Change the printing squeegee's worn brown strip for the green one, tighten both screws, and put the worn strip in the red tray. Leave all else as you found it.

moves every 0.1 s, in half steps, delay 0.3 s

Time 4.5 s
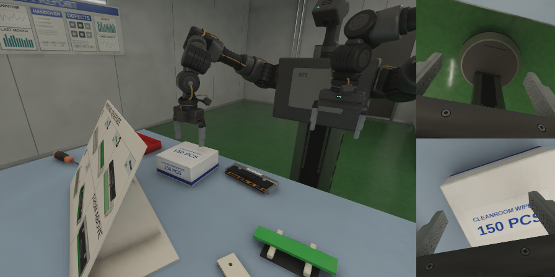C521 R483581434500600500577500437110e490492493 L598562407500600500422500563110e644478367

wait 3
Re498496498 Le495498497
Re495494497 L500502500e493494495
R500502500e495492497 Le490494494
Re495492497 Le488494494
Re495488497 Le488492492
Re495486495 Le486490493
Re493486495 Le486490491
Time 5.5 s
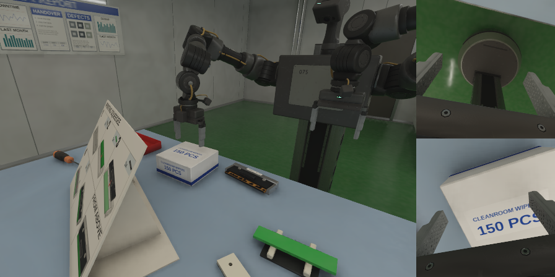C521 R483581434500600500577500437110e489491492 L598562407500600500422500563110e642477366

Re493486495 Le484488491
Re493484495 Le484490491
Re494484493 Le484490491
Re494484493 Le484490491
Re494484493 Le482490492
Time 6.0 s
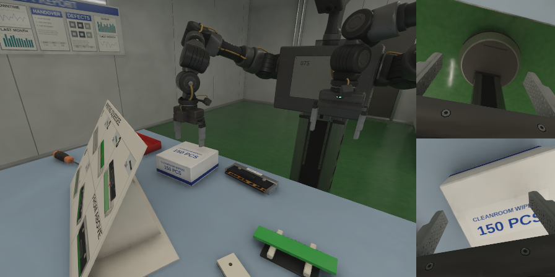C521 R483581434500600500577500437110e487487491 L598562407500600500422500563110e638474364

Re494484493 Le482490492
Re496484493 Le482492494
Re496484493 Le484492493
Re498484492 Le486492493
Re498484492 Le487492495
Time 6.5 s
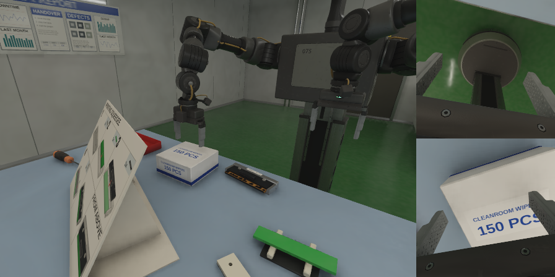C521 R483581434500600500577500437110e486483489 L598562407500600500422500563110e633472362

Re498484492 Le487494495
Re498484492 Le487494495
Re500484492 Le489494496
Re501488494 Le491496498
Re499490496 L500498500e493496497
